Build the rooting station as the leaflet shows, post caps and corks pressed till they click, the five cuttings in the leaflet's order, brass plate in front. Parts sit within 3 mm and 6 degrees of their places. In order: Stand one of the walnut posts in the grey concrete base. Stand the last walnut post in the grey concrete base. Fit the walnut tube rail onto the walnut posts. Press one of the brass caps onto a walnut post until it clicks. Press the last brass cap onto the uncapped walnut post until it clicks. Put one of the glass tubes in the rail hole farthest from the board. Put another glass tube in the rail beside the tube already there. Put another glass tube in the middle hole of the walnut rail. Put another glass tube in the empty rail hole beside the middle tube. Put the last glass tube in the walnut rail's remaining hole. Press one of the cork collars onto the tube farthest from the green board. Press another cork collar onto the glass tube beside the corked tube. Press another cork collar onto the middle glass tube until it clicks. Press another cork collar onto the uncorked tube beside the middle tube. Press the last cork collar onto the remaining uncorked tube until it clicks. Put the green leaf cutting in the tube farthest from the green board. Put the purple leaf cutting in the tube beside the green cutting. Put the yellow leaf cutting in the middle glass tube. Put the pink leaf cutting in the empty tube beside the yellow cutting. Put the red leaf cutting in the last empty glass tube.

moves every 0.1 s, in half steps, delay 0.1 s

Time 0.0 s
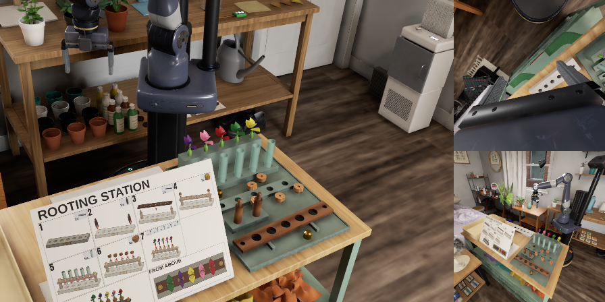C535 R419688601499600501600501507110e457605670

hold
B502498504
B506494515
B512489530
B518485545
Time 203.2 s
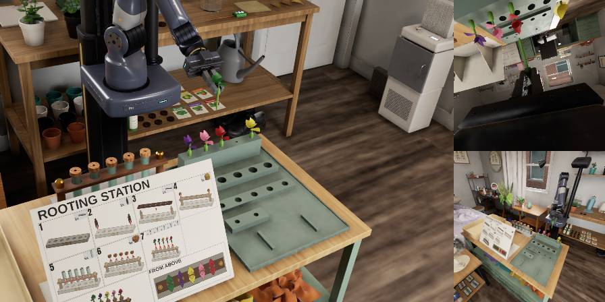C535 R509697602550537422584500554011e444603671

R431498458
R437500459
R443498460
R445498458
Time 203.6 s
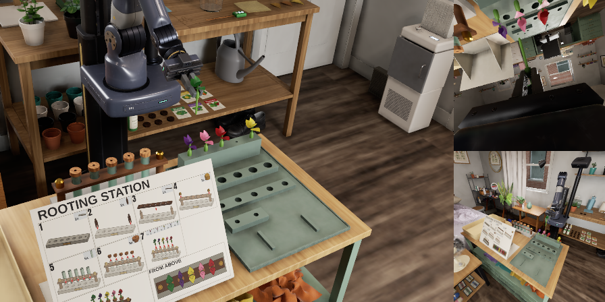C535 R495696594550538422584500554011e438603672

R447498459
R447500457
R447498455
R444498452498500500500
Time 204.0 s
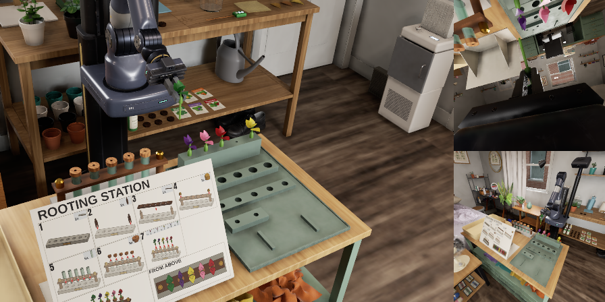C535 R484696585550538422584500554011e436603670

R440498450
R435498445
R429498442
R421498435
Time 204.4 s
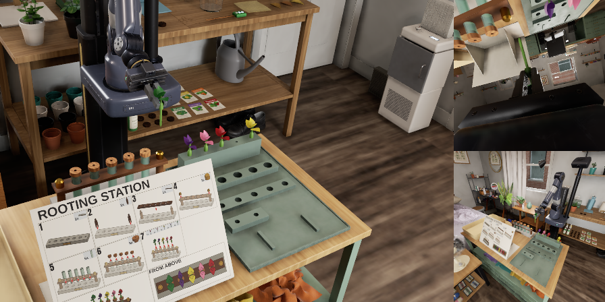C535 R471696573550537422584500554011e434603665

R417498432
R415498430
R417498430
R417500430
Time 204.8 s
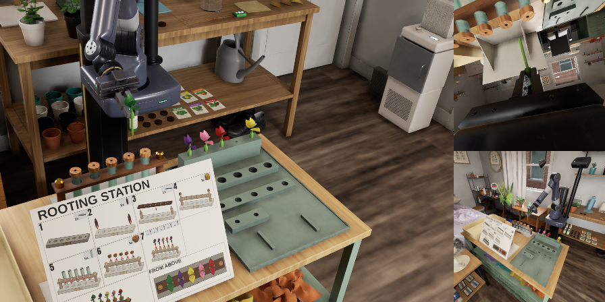C535 R453696558550537422584500554011e430606654

R417500430
R417502432
R417504434
R426506440
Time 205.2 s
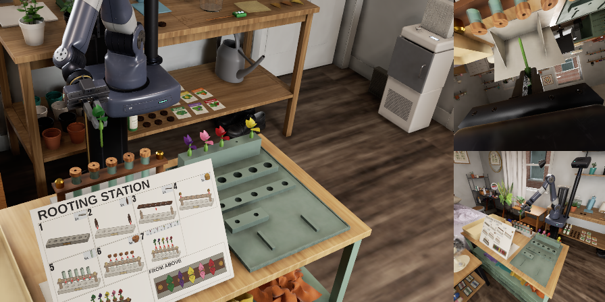C535 R436696543550538422584500554011e422610643

R438510449
R454514460
R465518471
R482520485
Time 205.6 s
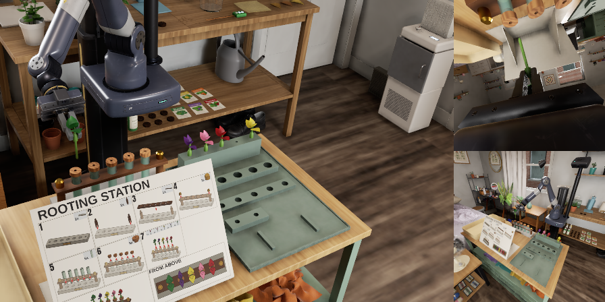C535 R423699532550538422584500554011e415616633

R493522497
R500516502
hold
hold
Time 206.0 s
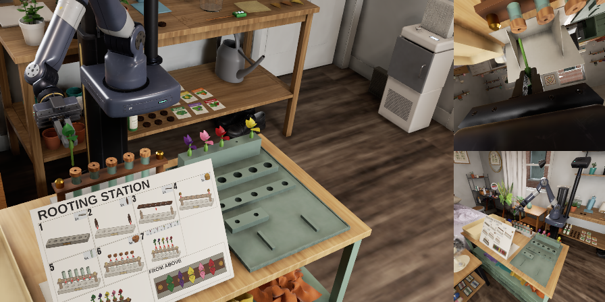C535 R422703531550537422584500554011e412619629

hold
hold
hold
hold
R502500502
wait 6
R502506502
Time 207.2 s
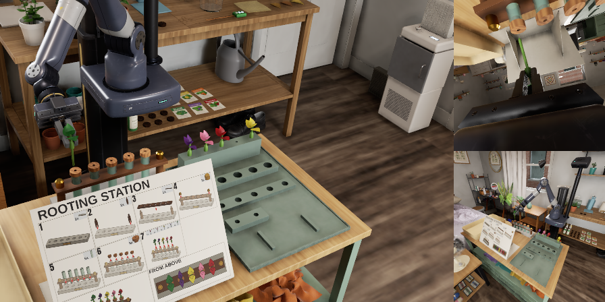C535 R422703531550538422584500554011e413619629

R504512501
R504516501
R504518501502498500500
R502520502
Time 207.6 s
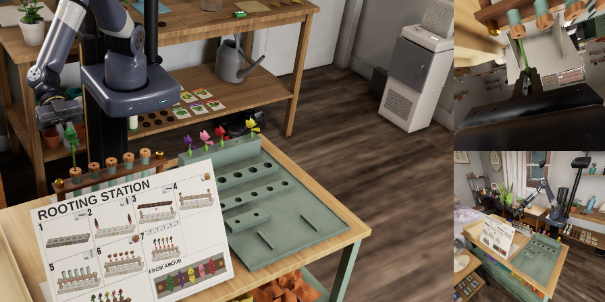C535 R423706531550538422584500554011e412620628

R500522500
R500532502
R500540502
R500544502
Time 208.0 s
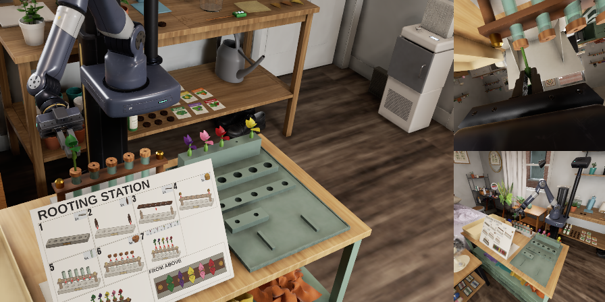C535 R423712531551538423584500555011e411623625

R500542502
R500532502
R500522502
R500510500
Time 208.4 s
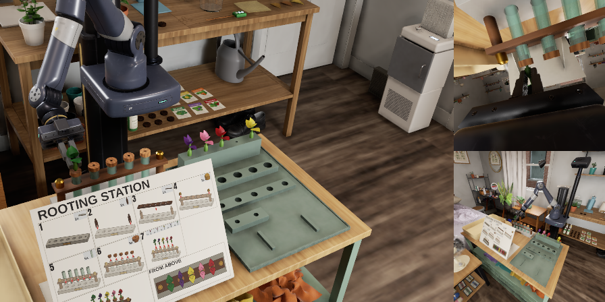C535 R423720531551538423584500555011e409628620

R500502500
R500502502500500502500
hold
hold
R500502502502500500519
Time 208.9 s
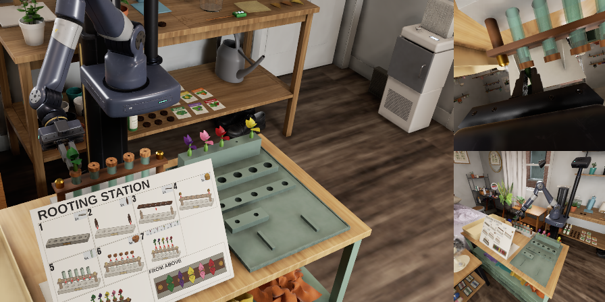C535 R423721531551538422584500555011e409628619

hold
hold
hold
R500498502
